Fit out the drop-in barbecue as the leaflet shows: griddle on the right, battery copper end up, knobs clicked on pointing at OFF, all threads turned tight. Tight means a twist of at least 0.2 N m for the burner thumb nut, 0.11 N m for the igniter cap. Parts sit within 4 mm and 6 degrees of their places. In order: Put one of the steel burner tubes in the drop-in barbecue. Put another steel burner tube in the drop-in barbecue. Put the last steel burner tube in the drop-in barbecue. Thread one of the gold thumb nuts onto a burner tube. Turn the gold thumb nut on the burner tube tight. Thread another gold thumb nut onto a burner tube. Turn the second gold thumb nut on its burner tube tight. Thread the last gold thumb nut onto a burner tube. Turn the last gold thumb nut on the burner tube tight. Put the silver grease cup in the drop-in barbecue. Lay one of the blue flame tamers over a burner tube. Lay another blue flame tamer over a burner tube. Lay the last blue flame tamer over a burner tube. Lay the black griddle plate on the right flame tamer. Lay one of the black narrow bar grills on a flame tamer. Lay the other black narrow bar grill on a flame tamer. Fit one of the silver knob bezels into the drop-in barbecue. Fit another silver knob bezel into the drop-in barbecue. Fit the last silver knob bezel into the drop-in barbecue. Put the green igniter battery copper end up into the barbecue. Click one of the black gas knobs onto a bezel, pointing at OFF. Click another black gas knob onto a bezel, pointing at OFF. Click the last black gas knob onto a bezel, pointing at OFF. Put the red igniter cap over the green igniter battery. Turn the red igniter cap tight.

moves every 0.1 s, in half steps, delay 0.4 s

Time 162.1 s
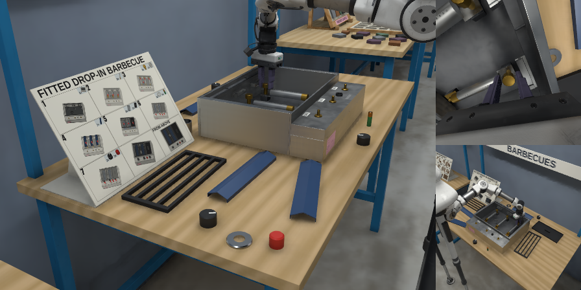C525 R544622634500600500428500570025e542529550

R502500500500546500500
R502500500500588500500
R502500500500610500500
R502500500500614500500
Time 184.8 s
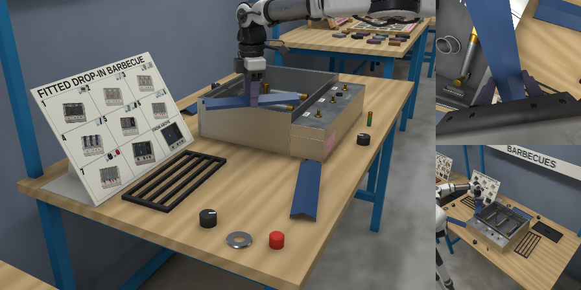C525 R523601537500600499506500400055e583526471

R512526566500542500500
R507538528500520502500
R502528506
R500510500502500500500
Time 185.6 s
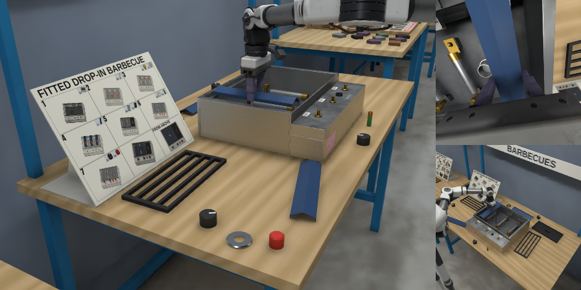C525 R528607563499600500449500414055e577533488

hold
R500504500
R502512500
R500522500500500504500
R498526502502500506500
R498526500502502506500
R500524500502502504500
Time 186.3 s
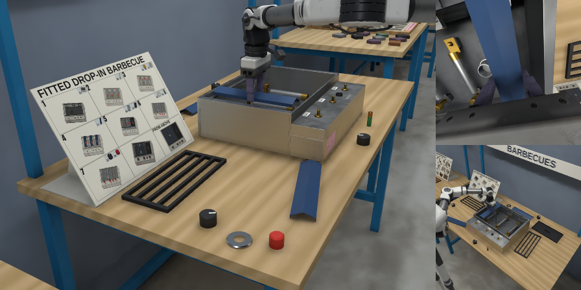C525 R528608563500600501450500414055e576534488

R500520500502500502500
R500516502
R502508498
R506504496
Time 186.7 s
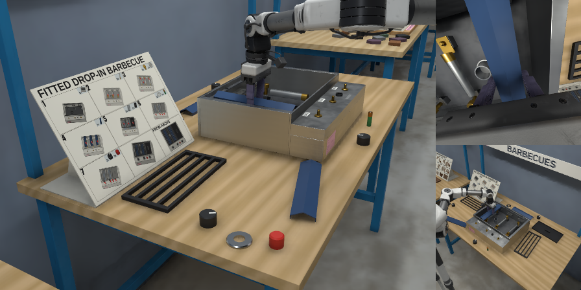C525 R527613563496600502449500414055e576535487

R506504496498500498500
R504506500498500496500
R500508502496500494500
R498508500496500494500
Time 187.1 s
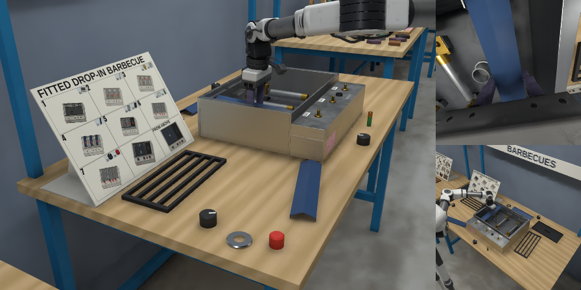C525 R528617563496600503449500414055e577537486

R498504500
R500502500
hold
hold
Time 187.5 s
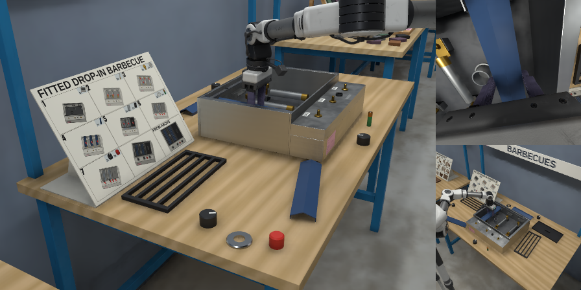C525 R528618563498600501449500414055e576538488

R500502500500500500511
hold
hold
hold
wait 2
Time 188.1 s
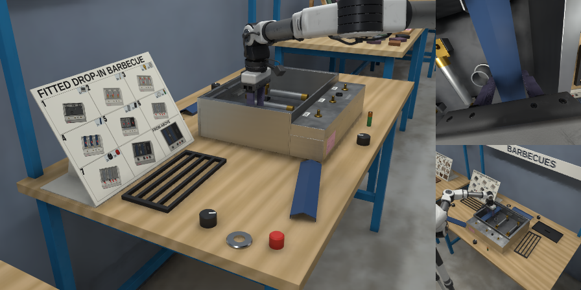C525 R528618563500600500449500414055e576539488

R500486500
R500460500
R502432494500496500500
R506410486500488500500
R515420462500470500500
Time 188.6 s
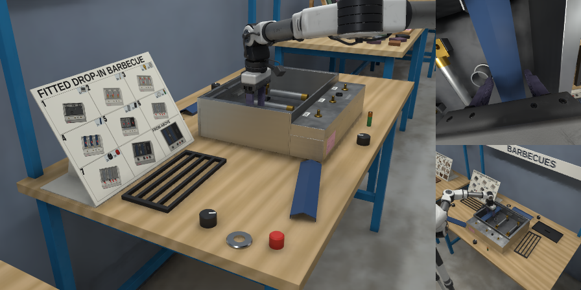C525 R528619563500600500449500414066e576538488

R530454427500444500500
R539484401500426500500
R543496395500418500500
R545500395500416498503e552466413
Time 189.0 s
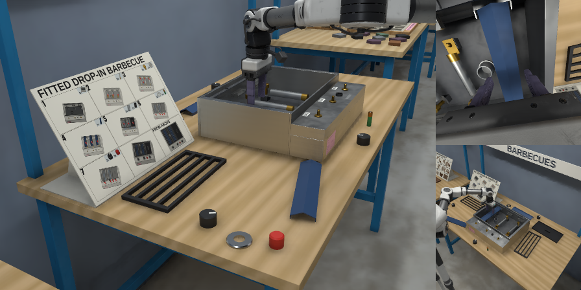C525 R529604561499600500455500411066e578529483

R545502393500418498500
R543508395500420498500
R543520397500420500500
R541536403500424500500
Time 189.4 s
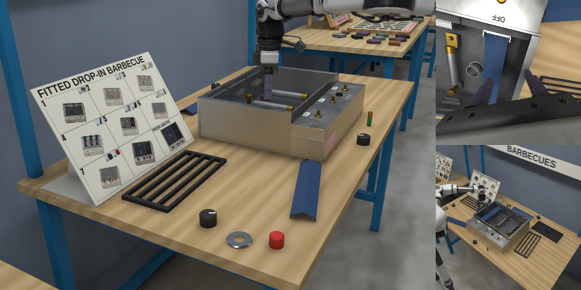C525 R537600541499600500506500400066e588522464

R540550407500428500500
R538558409502430498500
R538560411502430498500
R532558425500442500503
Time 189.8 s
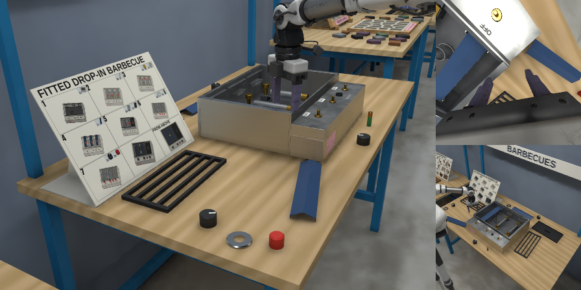C525 R547603519499600499561500421069e601518448

R523552447498460500500
R513538472500478500500
R504518490
R500504498500498500500
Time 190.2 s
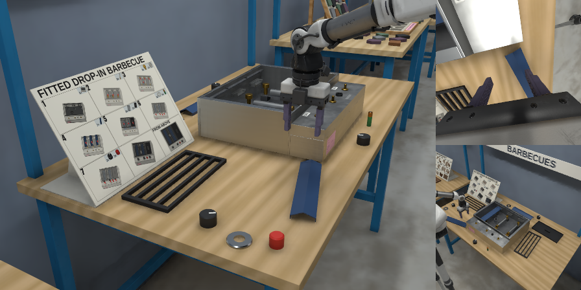C525 R555615500500600500592500460069e611520438

hold
hold
hold
R495510478
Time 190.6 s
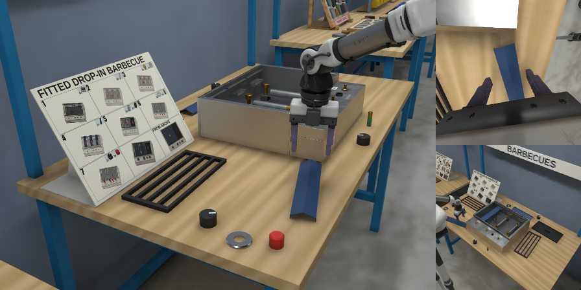C525 R557621495500600500597500474072e613522436

R489522452
R482532430
R480538427
R484550440
R491558462
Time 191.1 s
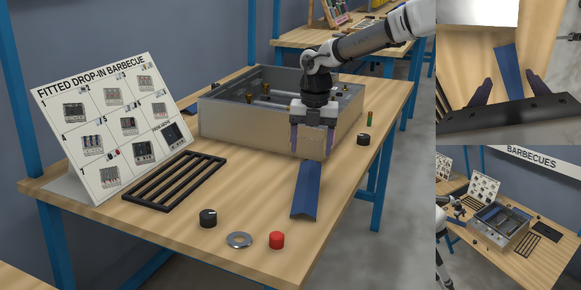C525 R556623492500600500597500474072e614523435

R496552482
R500540496
R502522500
hold
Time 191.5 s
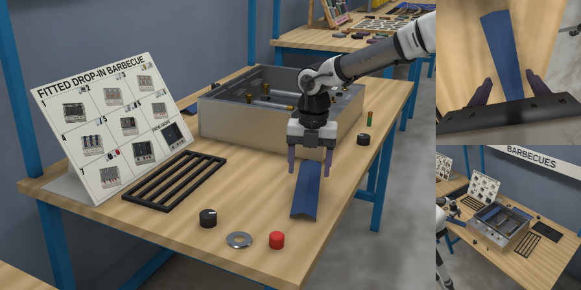C525 R553632478500600500597500474072e617530432

hold
R500502500500500500460
R500502500500500500460
R500502500500500500460
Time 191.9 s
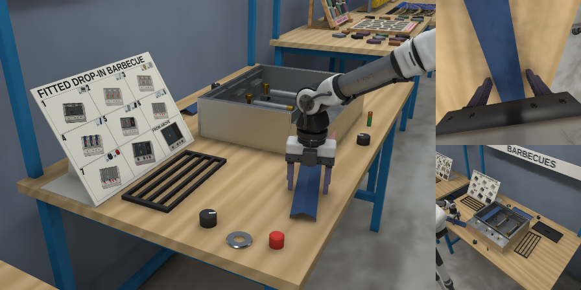C525 R553639477500600500597500474072e616533432

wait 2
R498502500500500500460
R498502500500500500490
R498502500500500500490
R500502500500500500490
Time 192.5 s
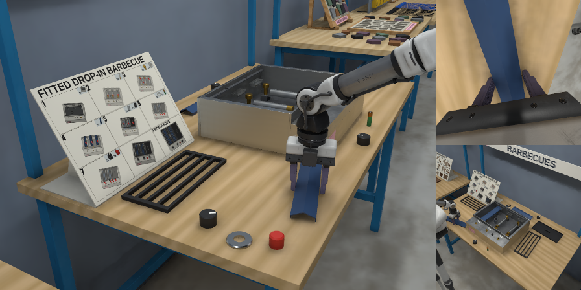C525 R553639477500600500597500474056e616533432

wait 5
R500476500
R498446500
R498414500
R500396500
R500388506500498500500
R498390514500494500500
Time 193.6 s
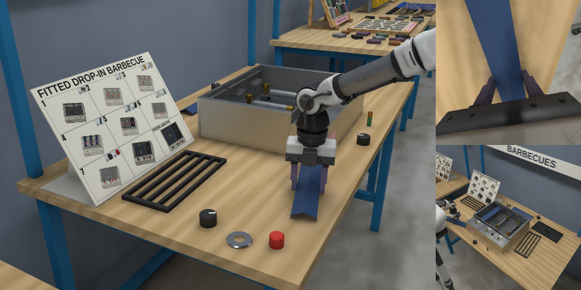C525 R553636477500600500597500474055e617530432

R497404540500488500500e506464508
R496422566500480500500e486486512
R494452590500472498500e461492527
R493476604500466500500
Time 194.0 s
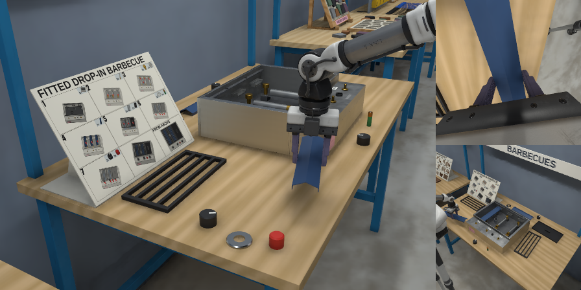C525 R553614478500600500597500475055e622516432

R493494612500464500500e435510544
R495500612502464500500e435526542
R495502610502464500500e435520550
R495500610500464500500
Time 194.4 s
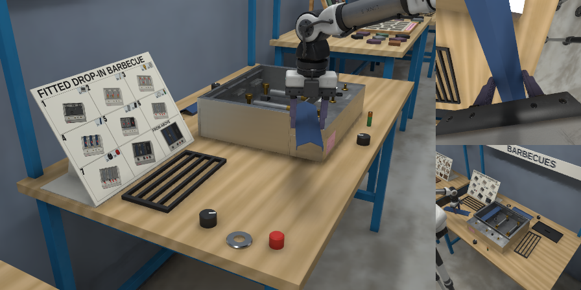C525 R552600493500600499600500491055e615513438

R495500612500466500500
R493502612500466500500
R493502612500464502500
R495502612500464502500
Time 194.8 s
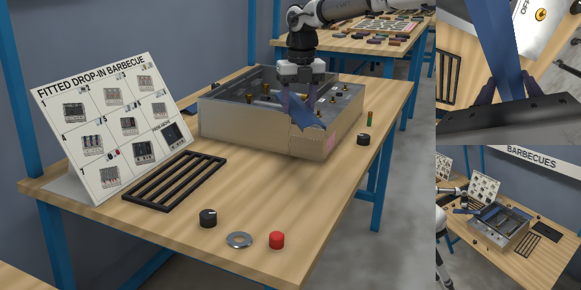C525 R550600516500600500598500518055e601517449

R495500610502464500500
R495500610502464500500
R495500612500464500500
R495500612500464502500
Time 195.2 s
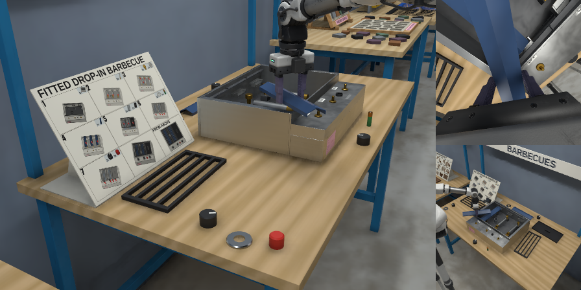C525 R549601540500600499590500543055e588517466

R495502610500464502500
R495502610500466502500
R495502610500466500500
R495508602502468500500
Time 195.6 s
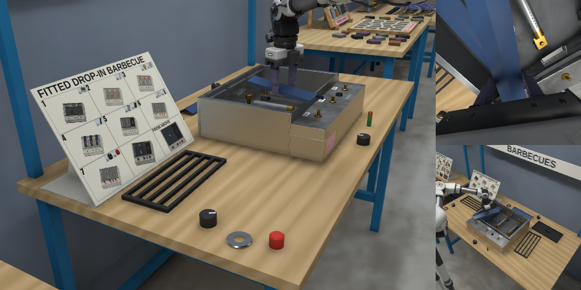C525 R548601563501600499576500565055e580518486

R496524566502478502500
R499538528500490502500
R500530506
hold
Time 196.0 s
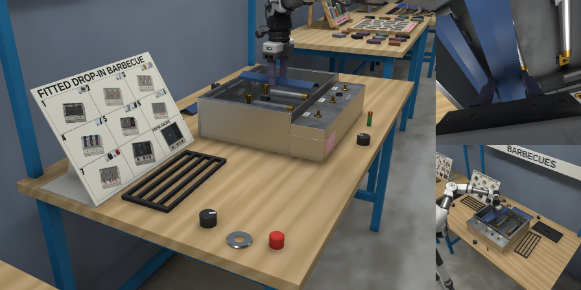C525 R547601584501600499559500580055e576521502

hold
hold
hold
hold
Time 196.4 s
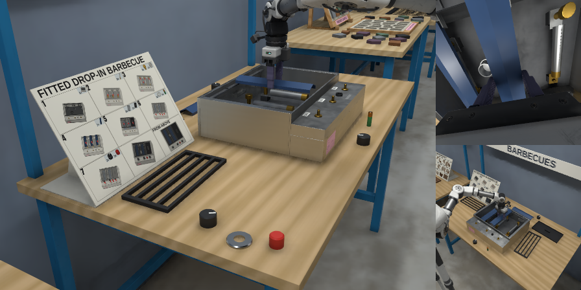C525 R546608593500600499551500586055e575525511

hold
R498504498502500500500
R498510498
R498520500504500502500
R498526502504500506500
R498526500504500506500
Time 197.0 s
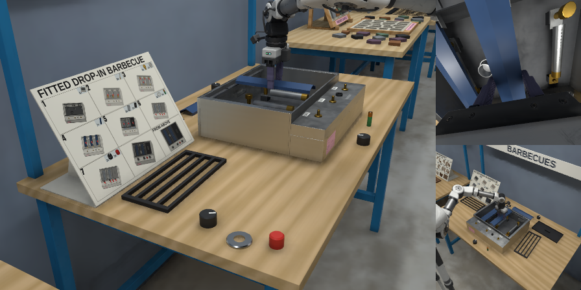C525 R546608593500600500551500586055e575525511

R498522500502500504500
R498520500
R500516500500500502500
R504510498
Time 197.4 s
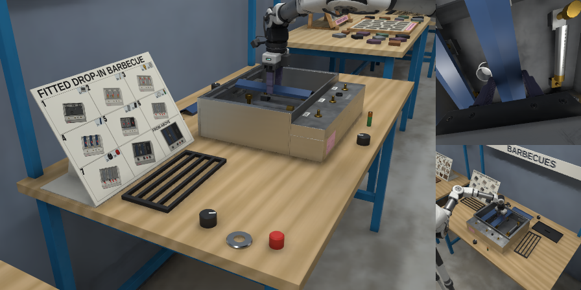C525 R546613593497600503551499586055e575527510

R508504496
R506504498500500498500
R502506500498500494500
R500510500496500494500
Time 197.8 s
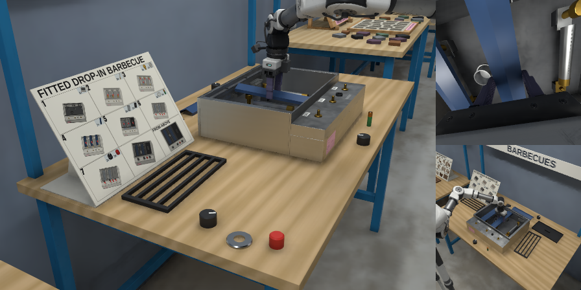C525 R546616593496600503551500586055e575529510

R500508500496500494500
hold
hold
R500500500
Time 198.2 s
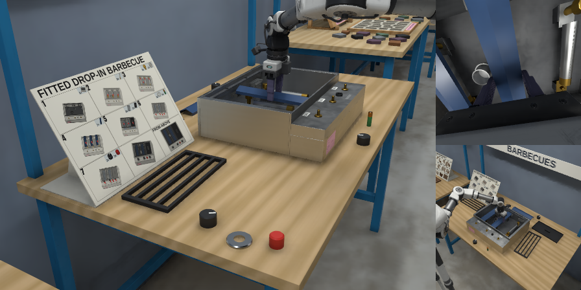C525 R546618593498600502551499586055e575530510

hold
hold
R500502500500500500511
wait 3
R500488500
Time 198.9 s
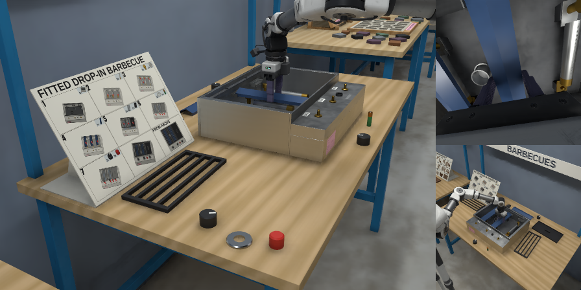C525 R546618593500600501551499586055e574531511

R500470500
R500446500
R500426500
R498422500
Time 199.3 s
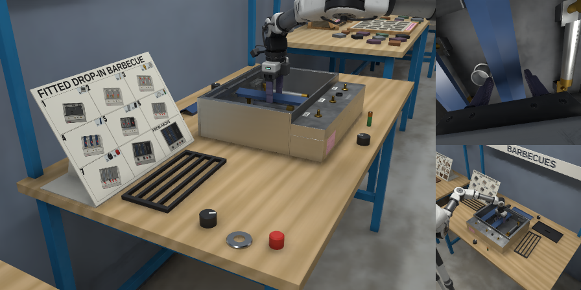C525 R546619593500600500551499586066e574531511

R498434500
R500458500
R500482500
hold
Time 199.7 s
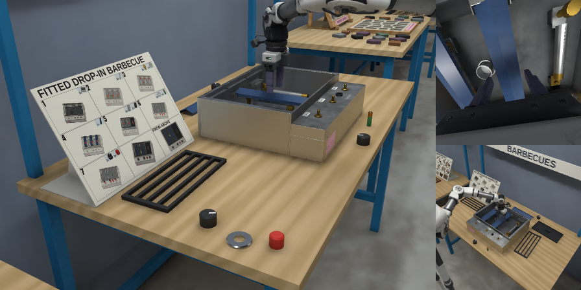C525 R546606593500600501551500586066e576523510

hold
hold
B503500500
B511498500
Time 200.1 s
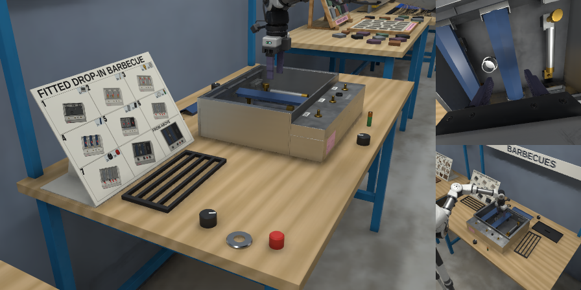C525 R546599592500600501551499586066e576521509

B524495500
B537492500
B547490501
B555489501
B561487501
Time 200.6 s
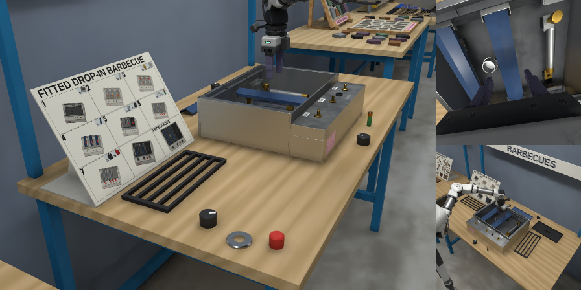C525 R544598594500600501551499586066e573521512

B564486500
B565486500
B563487500
B558489501
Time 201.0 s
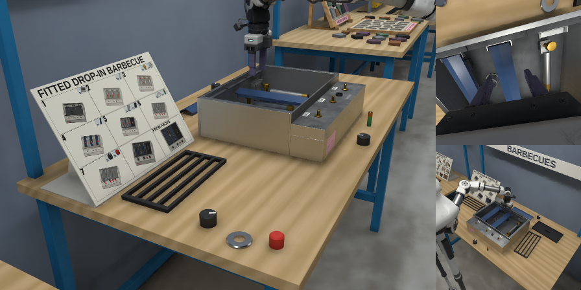C525 R528599608500600501551499586066e556521527

B550490501
B540492501
B529494500
B517496500
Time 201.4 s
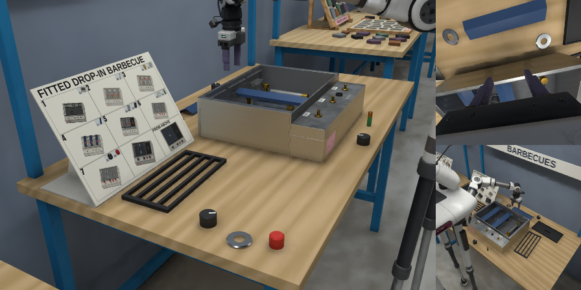C525 R507599626500600500551499586066e535521545

hold
hold
hold
hold
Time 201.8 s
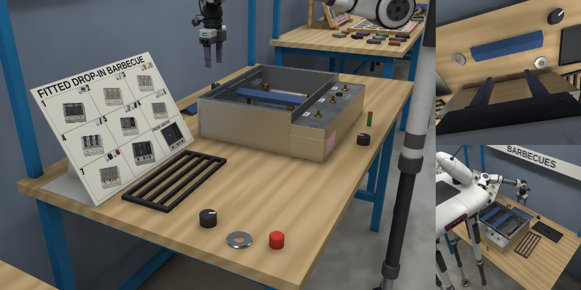C525 R495599636500600500550499586066e525521553

hold
hold
hold
R502512512500528500500
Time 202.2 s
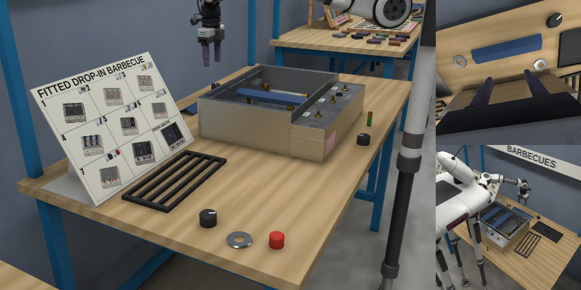C525 R495599636500600501550499586066e525521553

R503526524500556500500
R503534532500574500500
R503534534500580500503
R505534536500582500500
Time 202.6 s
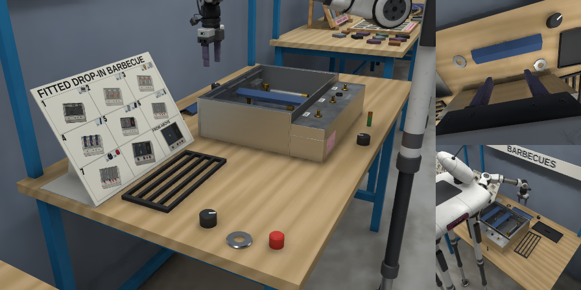C525 R494599637500600501552499586066e525522554

R505534536500580500504
R505536536500580500500
R503536534500582502505
R503534534500582502500
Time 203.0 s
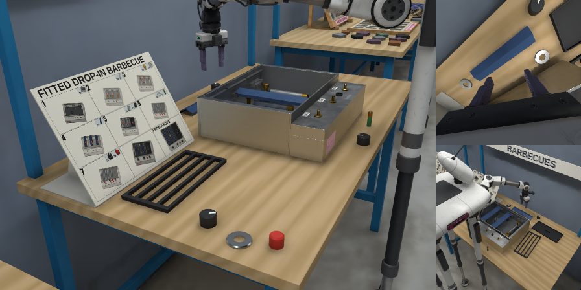C525 R495606643501600500589499546066e524529561

R503534534500578500500
R505538528500562500500
R504540518502544500500
R500526508502522500500
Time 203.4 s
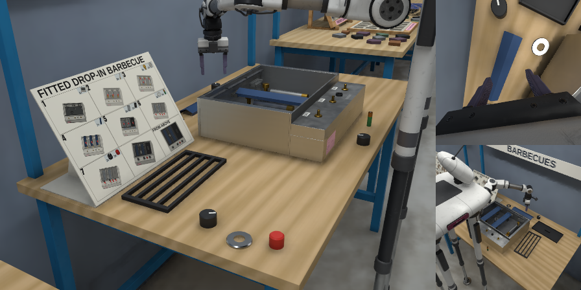C525 R496613651500600500599500489071e524536568

R500508502500508500500
hold
R500500500
hold
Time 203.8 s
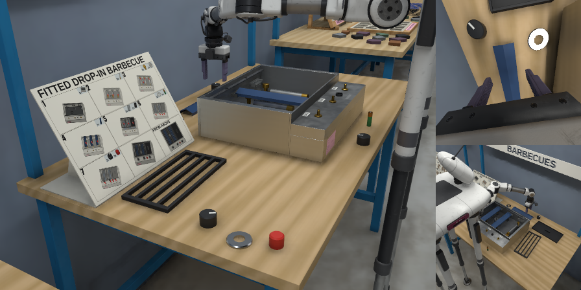C525 R496621656500600500587500451071e525541573

hold
hold
R489510480
R475522461
R462532441
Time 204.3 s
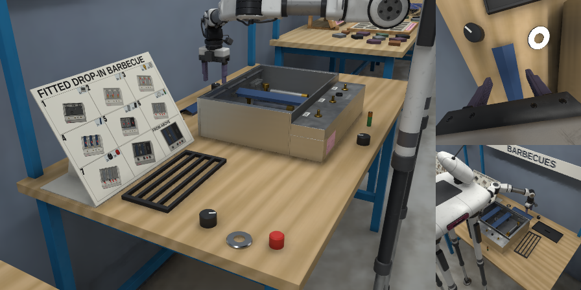C525 R496621656500600500586500449071e525541573

R458538437
R467548447
R479556467
R492554486
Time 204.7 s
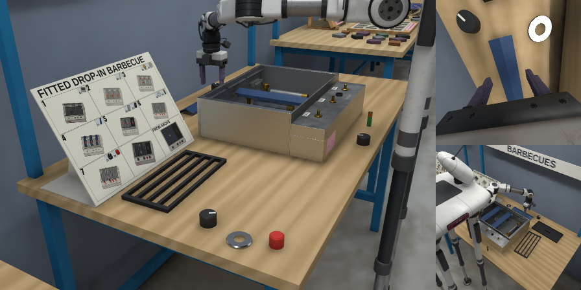C525 R492625649500600500586500449071e524543568

R498540496
R500522500
R500506500
hold
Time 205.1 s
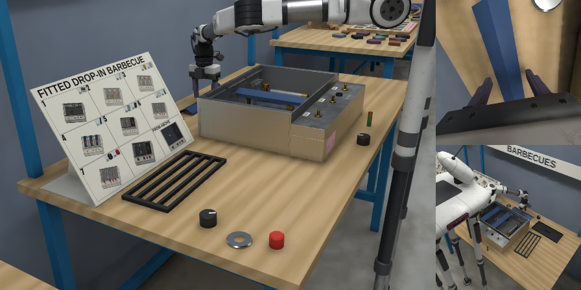C525 R487635641500600500586500449071e523547563

R500502500500500500460
R500502500500500500460
R500502500500500500460
hold
R500502500500500500460
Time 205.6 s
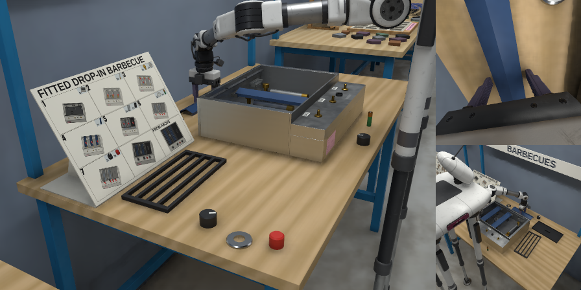C525 R487638641500600500586500449072e523550564

R500502500500500500460
R500502500500500500490
R500502500500500500490
R500502500500500500490
hold
